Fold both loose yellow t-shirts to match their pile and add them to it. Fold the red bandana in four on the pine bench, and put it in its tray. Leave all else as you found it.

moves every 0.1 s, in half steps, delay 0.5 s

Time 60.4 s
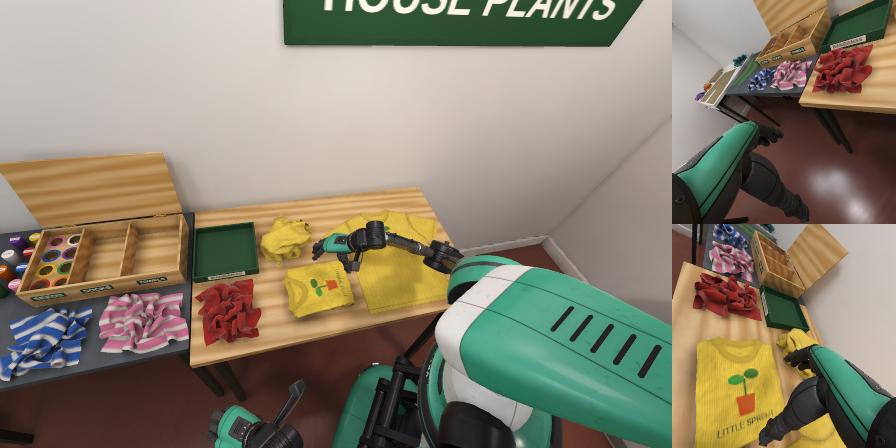C550 R517707384501600500409501541096t515488623i521606624m504606625r487607622l472604602e608704394 L470707275500600500591500459096t515512623i521394624m504394625r487393622l472396602e528711210

hold
B500500497
B500499490
B499497479
B498495468
B497494457
B497493448
B497492439
B496491432
B496490425
B495489421
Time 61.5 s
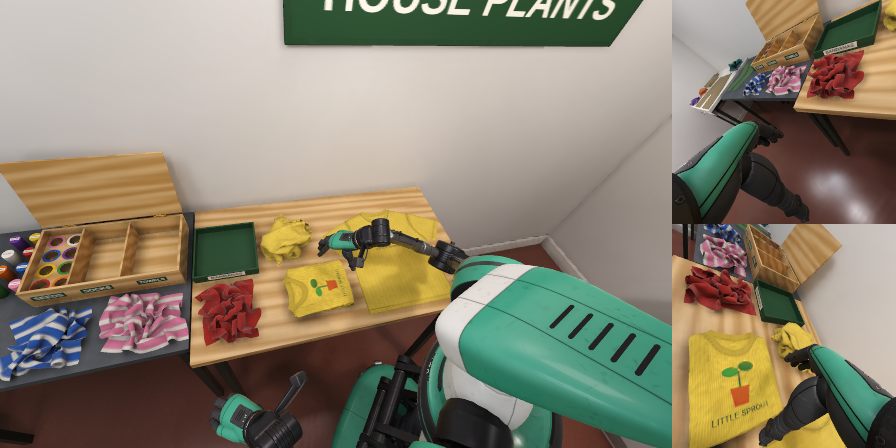C550 R523707388501600500411501546096t515488623i521606624m504606625r487607622l472604602e615704394 L470707282501600501589500454096t515512623i521394624m504394625r487393622l472396602e525711214

B495489417
B495489415
B495489413
B495488415
B495489417
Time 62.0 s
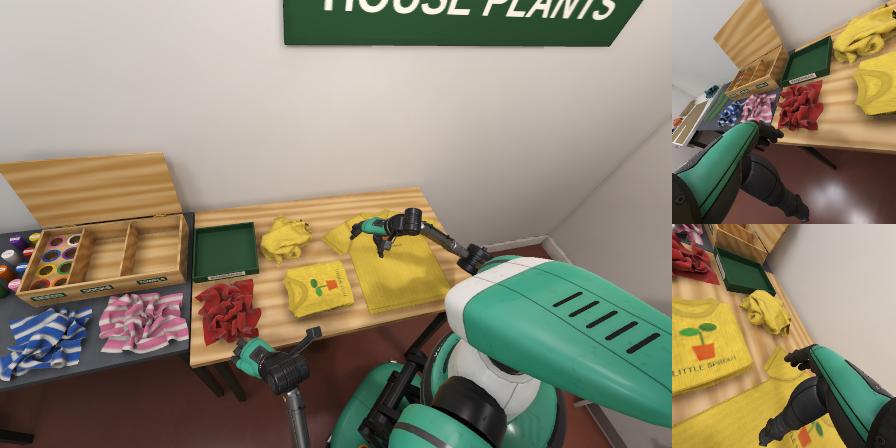C550 R551707405501600499423501564096t515488623i521606624m504606625r487607622l472604602e641704391 L476707313501600500577500436096t515512623i521394624m504394625r487393622l472396602e515711234

B496489421
B496490426
B496491433
B497492440
B497493449
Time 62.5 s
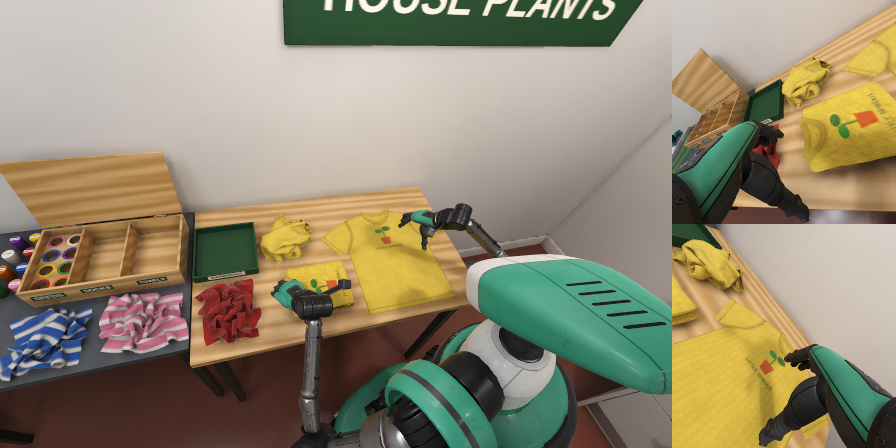C550 R594707417501600499445501584096t515488623i521606624m504606625r487607622l472604602e676704377 L495707351501600500554500416096t515512623i521394624m504394625r487393622l472396602e509711265

B498495458
B498496469
B499497479
hold
hold
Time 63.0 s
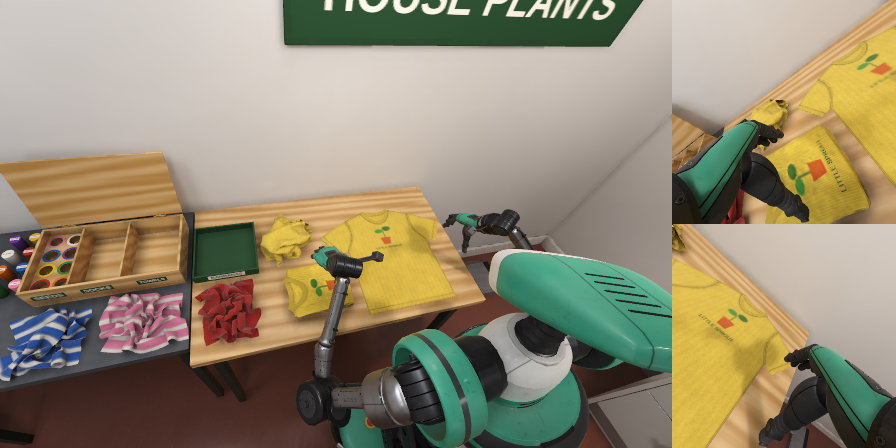C550 R631707418500600499468501595096t515488623i521606624m504606625r487607622l472604602e701704358 L519707378501600500532500405096t515512623i521394624m504394625r487393622l472396602e511711291

hold
hold
hold
hold
B500499503
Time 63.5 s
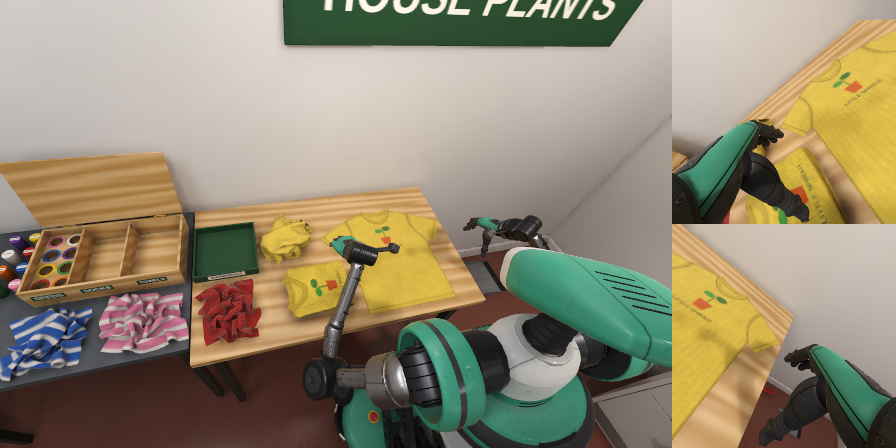C550 R646707415500600499478501597096t515488623i521606624m504606625r487607622l472604602e709704348 L531707387501600500522500402096t515512623i521394624m504394625r487393622l472396602e514711301

B500497515
B501494533
B501490550
B502488562
B502487568
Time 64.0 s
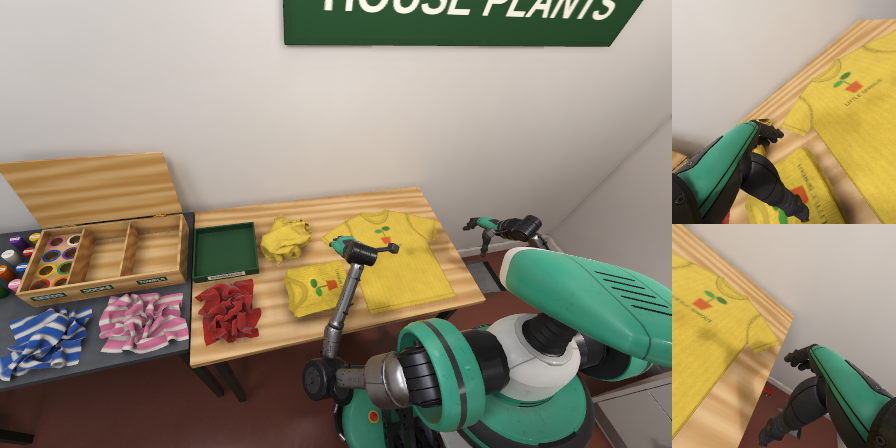C550 R646707415500600499477501597096t515488623i521606624m504606625r487607622l472604602e709704349 L530707387501600500522500402096t515512623i521394624m504394625r487393622l472396602e514711301

B502487569
B502487564
B502489554
B501493538
R500500500 B500497519
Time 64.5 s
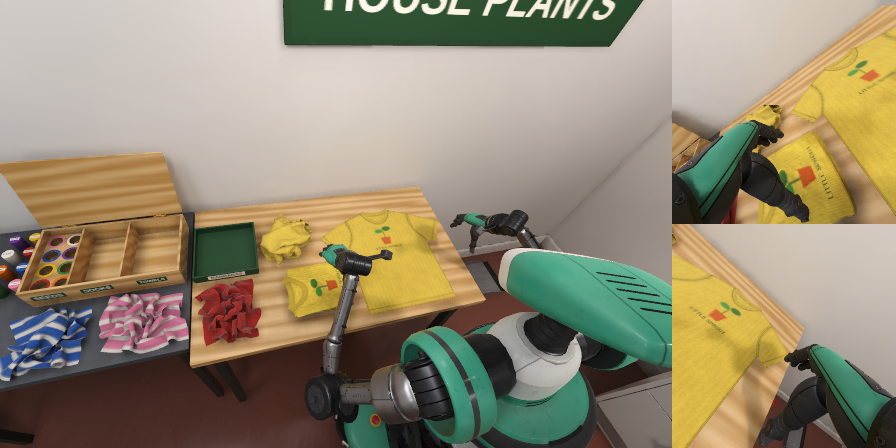C550 R633707419501600499465501594096t515488623i521606624m504606625r487607622l472604602e704704361 L522707377501600500534500406096t515512623i521394624m504394625r487393622l472396602e517711289

hold
B500500501
B500499503
B500499505
B500498506
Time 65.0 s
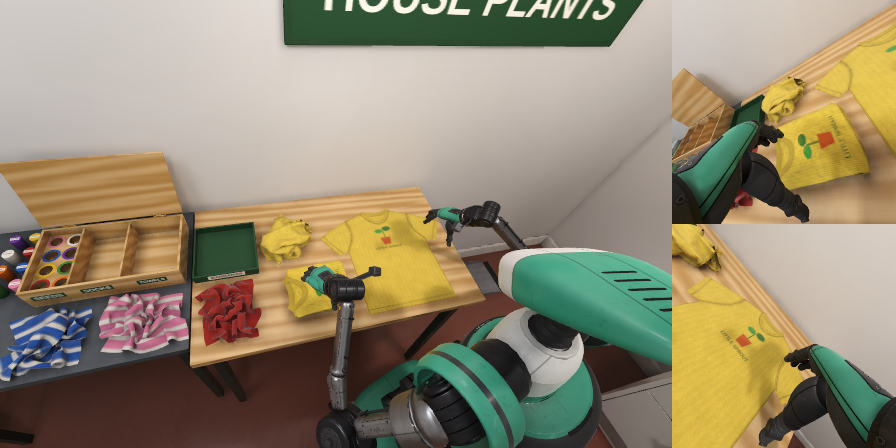C550 R612707423501600499447501585096t515488623i521606624m504606625r487607622l472604602e693704380 L512707359501600500553500415096t515512623i521394624m504394625r487393622l472396602e524711272

B500498508
B500498510
B500498511
B501498512
B501497514
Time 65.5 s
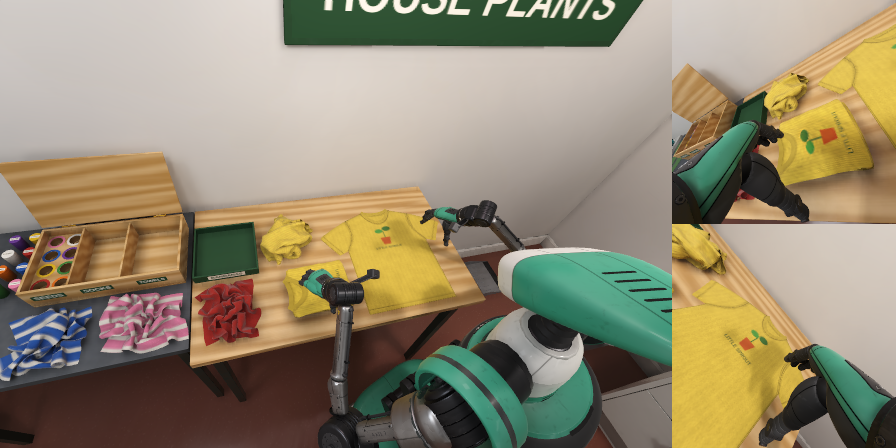C550 R610707422501600499446501584096t515488623i521606624m504606625r487607622l472604602e692704382 L511707357501600500554500416096t515512623i521394624m504394625r487393622l472396602e525711270

B500497515
B500497516
B500497517
B501497518
B500496518
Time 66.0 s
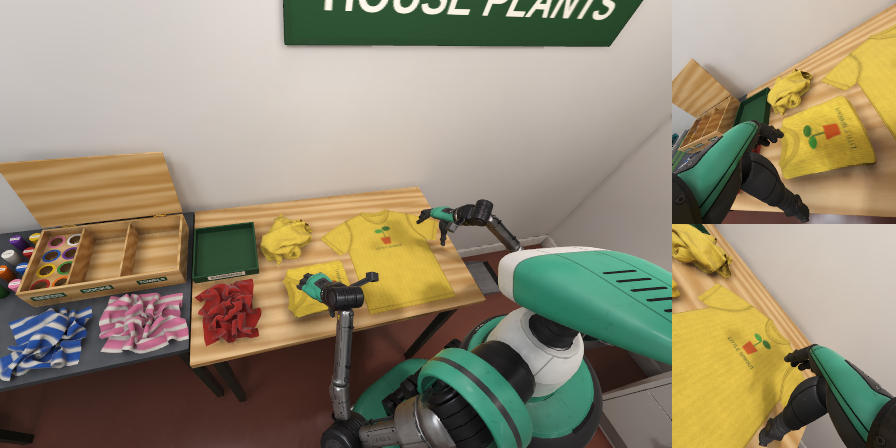C550 R607707422501600499443501582096t515488623i521606624m504606625r487607622l472604602e690704384 L510707354501600500557500418096t515512623i521394624m504394625r487393622l472396602e527711268

B501496518
B500496518
L502498499 B500497519
B500497519
B501496519
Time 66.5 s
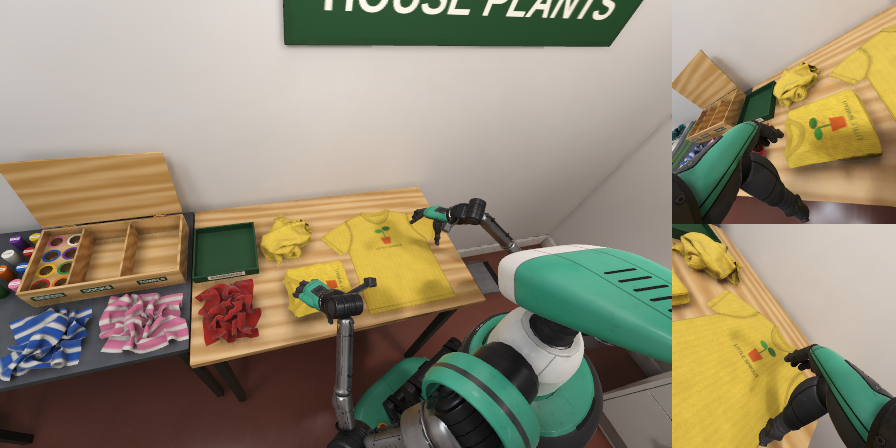C550 R601707422501600499438501579096t515488623i521606624m504606625r487607622l472604602e686704389 L508707348501600500562500421096t515512623i521394624m504394625r487393622l472396602e530711263

B501496519
B500496518
B500497518
B500497517
B501497516
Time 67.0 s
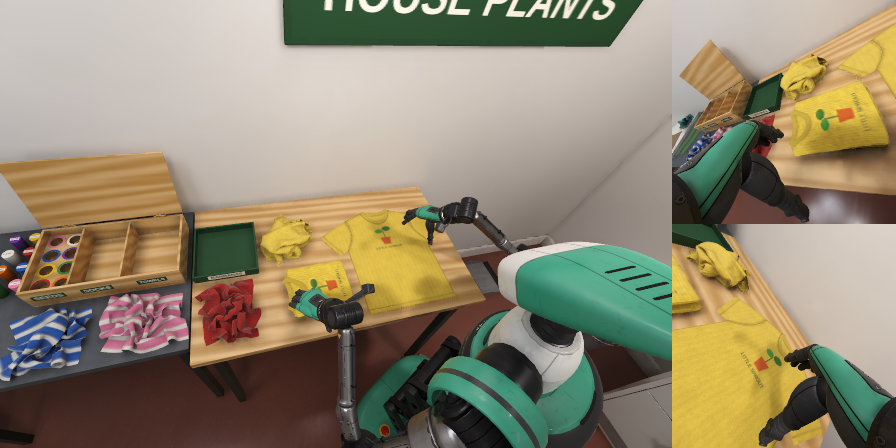C550 R594707422501600499433501574096t515488623i521606624m504606625r487607622l472604602e681704394 L506707341501600500567500425096t515512623i521394624m504394625r487393622l472396602e533711258

B500497515
B500497514
B500497513
B501498512
B500498511
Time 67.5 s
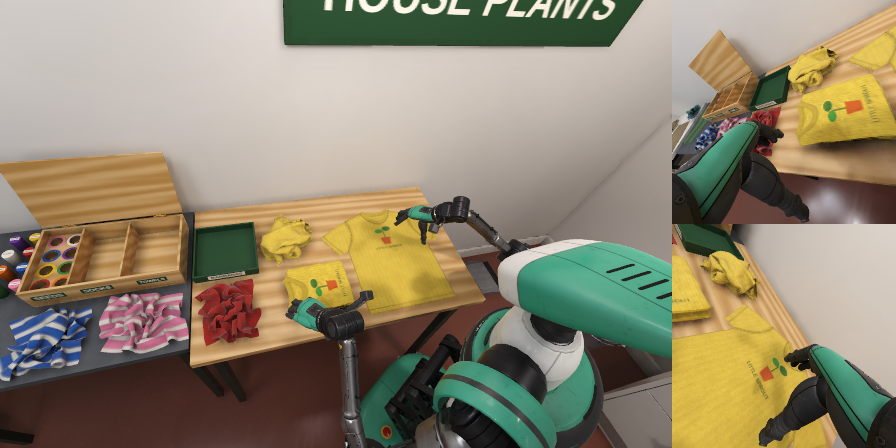C550 R587707421501600499428501570096t515488623i521606624m504606625r487607622l472604602e676704399 L505707335501600500571500430096t515512623i521394624m504394625r487393622l472396602e537711254

B500498509
B500498507
B500499505
B500500504
hold
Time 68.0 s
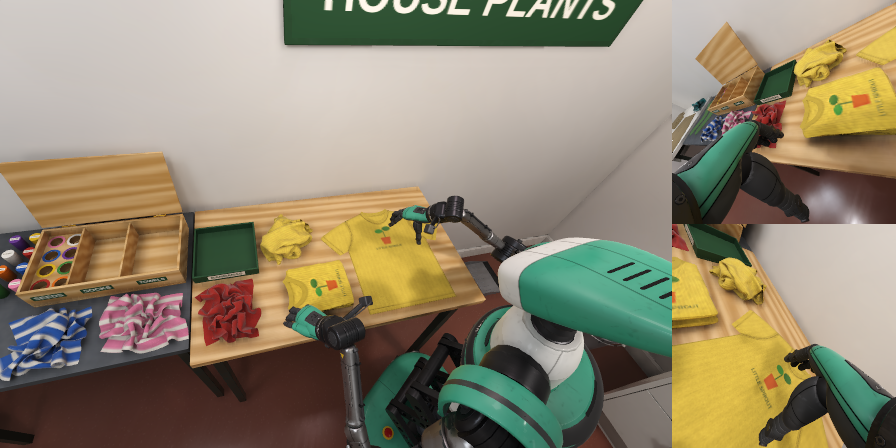C550 R582707420501600499425501566096t515488623i521606624m504606625r487607622l472604602e672704402 L504707330501600500575500433096t515512623i521394624m504394625r487393622l472396602e541711250

hold
hold
hold
hold
hold
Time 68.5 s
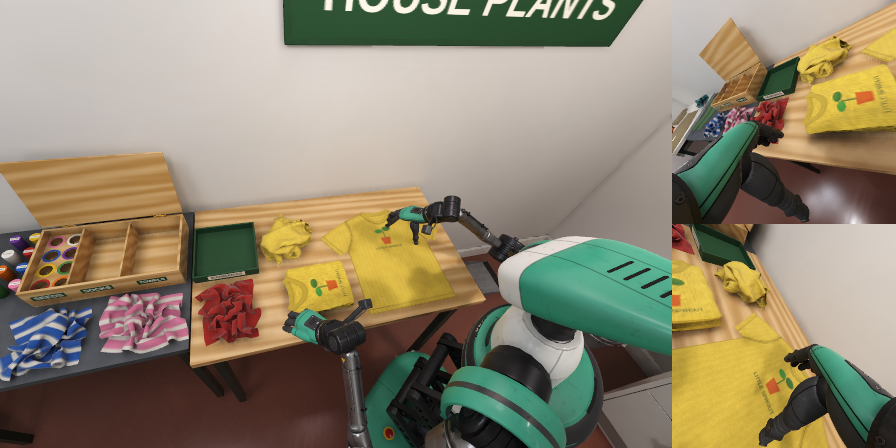C550 R580707419501600499424501565096t515488623i521606624m504606625r487607622l472604602e670704404 L504707328501600500576500435096t515512623i521394624m504394625r487393622l472396602e542711249

hold
hold
hold
hold
hold
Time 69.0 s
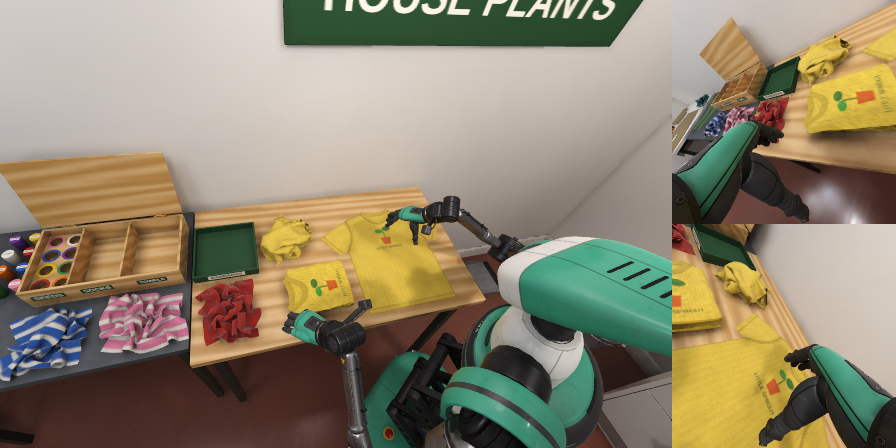C550 R579707419501600499424501564096t515488623i521606624m504606625r487607622l472604602e670704404 L504707327501600500576500435096t515512623i521394624m504394625r487393622l472396602e542711249

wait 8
R468500513500494500500r500497500l500498501 L530500520500494500500r500503500l500502501
R437500525500486500500t500507502i500496501m500498500r500494500l500496502 L559500541500488500500t500493502i500504501m500502500r500506500l500504502
R419502535500482500500t500502501i500498501r500498500l500499501 L574502554500486500500t500498501i500502501r500502500l500501501
R421504534500482500500t500504501i500495501m500495500r500495500l500499501 L571504553500486500500t500496501i500505501m500505500r500505500l500501501
R426504530501482502500t500504500i500495500m500495500r500496500 L570506550500488500500t500496500i500505500m500505500r500504500
R429504526501482502500t500505500i500494500m500495500l500497502 L568506546500488500500t500495500i500506500m500505500r500505500l500503502
R431508528501482502500i500496500m500495500r500495500l500496502 L565506545500486500500i500504500m500505500r500505500l500504502e488494546
R433510527501482502500t500505500i500495500m500495500r500495500l500496502 L562506546500486500500t500495500i500505500m500505500r500505500l500504502e434448522
R437510525501482502500t500506500i500495500m500495500r500495500 L556508542500486500500t500494500i500505500m500505500r500505500e395406512
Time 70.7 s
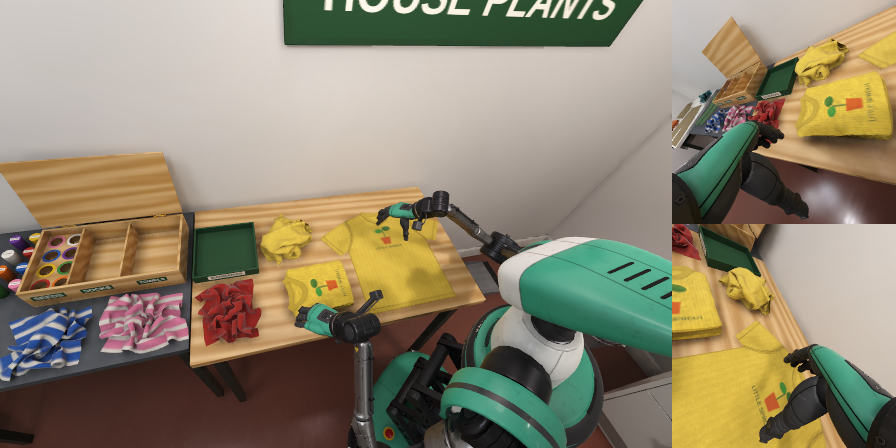C550 R569708423501600499419501558096t515492624i521603625m504605625r488602622l472601604e661703406 L513707334501600500580500440096t515508624i521397625m504395625r488398622l472399604e542713254

R441510524501482502500t500507499i500495500m500495500r500495500l500496502 L551512536499486498500t500493499i500505500m500505500r500505500l501504502e394388521
R444512522501482502500t500503500i500495500m500495500r500495500 L549512532501486497500t500497500i500505500m500505500r500505500e420396537
R450512520501482502500t500503500i500495500m500495500r500495500l501495502 L547512531501486497500t500497500i500505500m500505500r500505500l500505502e442406549
R454514519501482502500t500504500i500495500m500495500r500495500l501496502 L544512530501486497500t500497500i500505500m500505500r500505500l500504502e460420557
R457514517501482502500t500503500i500495500m500495500r500495500l500496502 L542514529501486497500i500505500m500505500r500505500l500504501e474432560
